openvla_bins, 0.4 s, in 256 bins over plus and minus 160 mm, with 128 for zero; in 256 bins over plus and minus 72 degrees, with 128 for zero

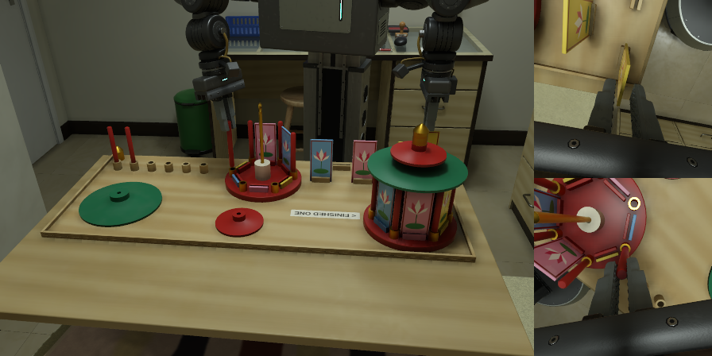R -91 -124 1118, 18 92 36, -70 38 -61, 11. L 383 -128 1131, 3 87 49, 14 -49 86, 18. Base. Camera 595, -4 -87 -49

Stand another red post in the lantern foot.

127 130 129 128 128 128 0 128 131 130 128 128 128 42 128 128 128
